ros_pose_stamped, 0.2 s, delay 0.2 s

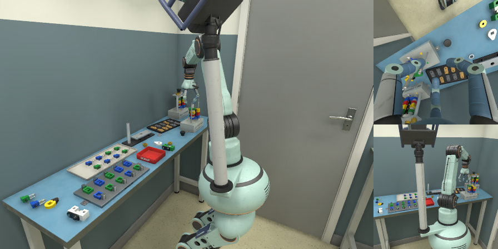R 312 -341 224, -2 -1 -100, 85 52 -2, 49, tips 0 -32 147, 29 16 146, -29 16 147. Base. Camera -291 897 597, 41 -84 -36, -89 -45 3
pose: {position: {x: 0.3115, y: -0.3415, z: 0.2239}, orientation: {x: -0.489, y: -0.872, z: 0.008, w: 0.006}}
gripper: {position: 0.0494}
thumb: {thumb_x: 0.0000, thumb_y: -0.0324, thumb_z: 0.1467}
index: {index_x: 0.0285, index_y: 0.0163, index_z: 0.1462}
middle: {middle_x: -0.0285, middle_y: 0.0162, middle_z: 0.1467}
base: {forward: 0.0000, left: 0.0000, turn_left: 0.000}

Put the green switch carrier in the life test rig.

pose: {position: {x: 0.2949, y: -0.2275, z: 0.1817}, orientation: {x: -0.486, y: -0.874, z: 0.002, w: 0.007}}
gripper: {position: 0.0496}
thumb: {thumb_x: 0.0000, thumb_y: -0.0327, thumb_z: 0.1467}
index: {index_x: 0.0286, index_y: 0.0164, index_z: 0.1462}
middle: {middle_x: -0.0284, middle_y: 0.0161, middle_z: 0.1466}
base: {forward: 0.0000, left: -0.0002, turn_left: 0.000}
